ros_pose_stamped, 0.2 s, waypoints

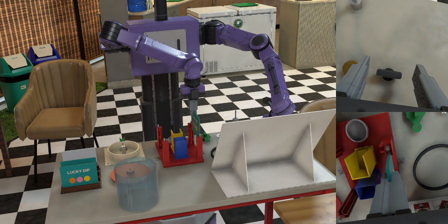R 427 46 177, -1 0 -100, 1 100 0, 3. L 474 363 61, -61 1 -79, 1 100 0, 67. Base. Camera 1896 -327 770, -92 17 -36, 20 98 -5
right_pose: {position: {x: 0.4268, y: 0.0464, z: 0.1767}, orientation: {x: -0.007, y: -1.000, z: 0.000, w: 0.003}}
right_gripper: {position: 0.0028}
left_pose: {position: {x: 0.4744, y: 0.3631, z: 0.0605}, orientation: {x: -0.005, y: -0.946, z: -0.002, w: 0.324}}
left_gripper: {position: 0.0668}
base: {forward: 0.0000, left: 0.0000, turn_left: 0.000}

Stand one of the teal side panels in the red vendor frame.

right_pose: {position: {x: 0.4271, y: 0.0465, z: 0.1272}, orientation: {x: -0.008, y: -1.000, z: -0.001, w: 0.002}}
right_gripper: {position: 0.0000}
left_pose: {position: {x: 0.4747, y: 0.3632, z: 0.0603}, orientation: {x: -0.005, y: -0.946, z: -0.002, w: 0.324}}
